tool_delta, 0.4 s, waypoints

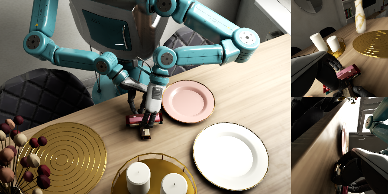R -11 967 653, 14 70 -70, 99 -10 9, 31, tips 15 24 124, 21 70 125, 4 69 125. L -12 928 609, -34 94 -3, -9 0 100, 43, tips 15 -18 124, 21 -76 125, 4 -76 125. Camera 984, 0 80 60, 100 0 0

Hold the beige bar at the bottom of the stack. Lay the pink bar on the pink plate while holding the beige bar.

R500500500500500500481t501514497i500490498m500497499 L497500506500500500479t501486498i500511499m500508499
